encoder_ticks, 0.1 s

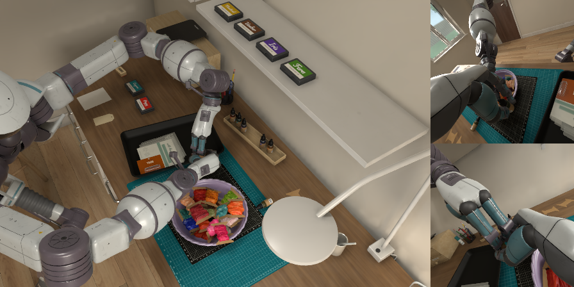R joints 141 18 -118 98 -141 1 -47, 723 278 170, -35 78 -53, 91 41 0, 9, tips 23 36 153, 24 75 155, 9 56 79. L joints 140 61 -97 95 128 -74 -58, 716 285 212, -1 0 -100, -1 100 0, 28, tips 21 -34 153, 34 -82 154, 9 -82 154. Torso joints 281. Camera 1001 -659 1359, -16 64 -76, 97 24 0
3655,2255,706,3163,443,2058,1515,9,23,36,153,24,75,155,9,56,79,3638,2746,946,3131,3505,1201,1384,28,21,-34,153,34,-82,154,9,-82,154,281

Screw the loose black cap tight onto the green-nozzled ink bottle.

3607,2284,777,3197,449,2158,1486,0,28,73,139,31,40,139,9,55,80,3653,2771,939,3170,3461,1260,1495,28,21,-34,153,34,-81,154,9,-82,154,278
